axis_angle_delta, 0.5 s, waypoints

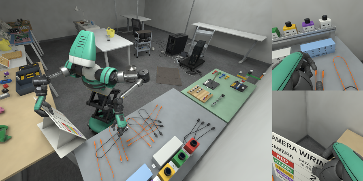R 543 42 1098, -7 48 -88, 98 -12 -14, 0, tips 16 39 124, 21 52 126, 4 50 123, -12 47 122, -28 49 110. L 441 470 992, 45 -21 -87, -44 -90 -1, 17, tips 17 -25 106, 17 -70 108, 6 -44 74, -10 -40 66, -21 -39 60. Base. Camera 745 735 1748, -69 -27 -68, -39 92 2

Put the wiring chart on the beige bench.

right position: 3.4 -18.5 0.9; rotation: -0.02 0.05 -1.00 4.2; thumb: 0.3 3.5 -1.9; index: -0.3 -2.6 -1.4; middle: 0.1 -0.7 -0.4; ring: 0.1 -0.5 -0.3; little: 0.0 0.0 0.0
left position: 0.0 0.0 0.0; gripper: 1.8; thumb: 0.0 0.1 0.0; index: 0.0 0.1 0.0; middle: 0.0 0.1 0.0; ring: 0.0 0.0 -0.1; little: 0.1 0.0 0.0
base: 0.0 0.0 0.0
